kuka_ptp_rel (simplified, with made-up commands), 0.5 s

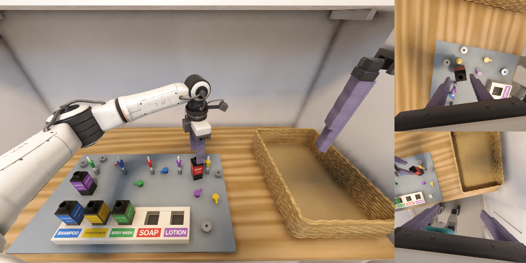R joints 140 36 -111 96 -50 97 -125, 405 -173 393, 0 0 -100, 0 -100 0, 128. L joints 80 30 -75 80 -100 99 -3, 537 173 143, 0 1 -100, -77 -63 0, 60. Torso joints 399. Base. Head 20 37. Camera 151 30 562, 75 27 -60, 34 -94 0

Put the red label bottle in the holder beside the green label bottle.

L: PTP_REL {A1 -3.29, A2 0.31, A3 -1.23, A4 -0.19, A5 -1.99, A6 -3.89, A7 -0.50}
